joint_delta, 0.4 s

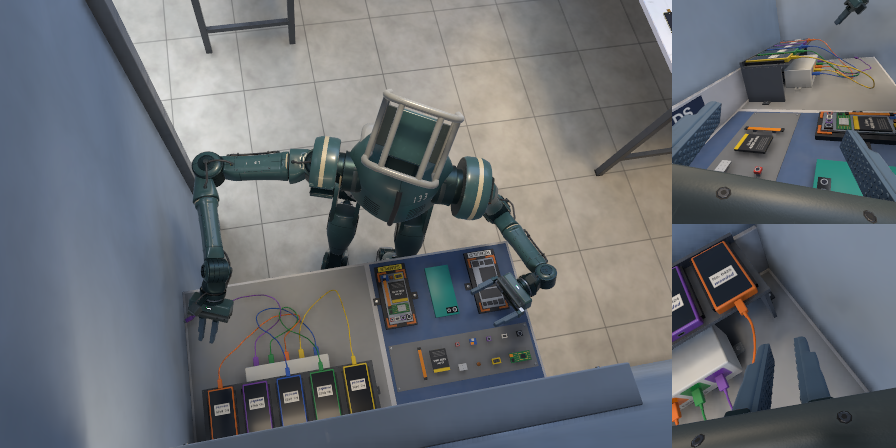R joints 83 84 -80 103 -115 49 33, 551 -468 1043, 76 -7 -65, -8 -100 1, 20. L joints -17 25 42 116 115 -83 96, 349 320 1000, 55 -83 -7, -80 -50 -35, 110. Torso joints 390. Base. Camera 690 -162 2515, -33 0 -94, -13 99 5

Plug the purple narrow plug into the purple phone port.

R463592490628342579757500 B500500500
